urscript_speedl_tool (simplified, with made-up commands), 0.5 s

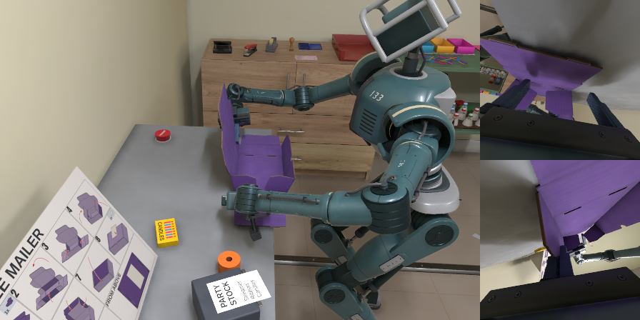R -8 675 1186, 4 44 -90, 98 -18 -4, 3. L 33 703 880, 2 65 76, -100 0 3, 110. Base. Camera 739, 1 54 84, 100 -1 0

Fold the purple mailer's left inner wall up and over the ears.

right: speedl(in_tool([0.000, 0.000, 0.000, 0.00, 0.00, 0.00]), a=5)
right: rq_move(254)
left: speedl(in_tool([0.035, -0.142, -0.049, 0.01, 0.05, 0.02]), a=5)
left: rq_move(0)
set_base([0.000, 0.000, 0.000])
